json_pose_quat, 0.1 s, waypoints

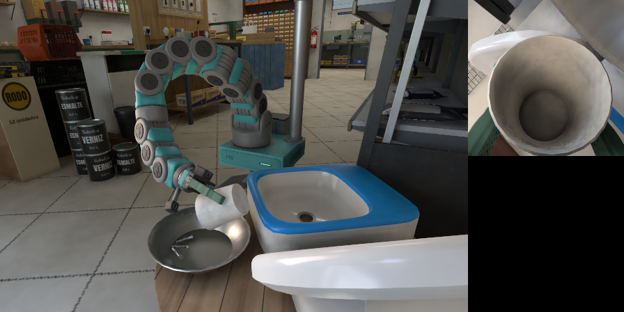R 575 223 472, 26 96 -4, -74 18 -64, 72. Camera 983 490 775, -79 -49 -37, -52 86 -3
{"arm": {"position": [0.575, 0.223, 0.472], "rotation": [0.662, -0.607, 0.387, 0.207], "gripper": 0.072}}

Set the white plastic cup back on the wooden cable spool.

{"arm": {"position": [0.567, 0.220, 0.472], "rotation": [0.665, -0.680, 0.267, 0.153], "gripper": 0.069}}
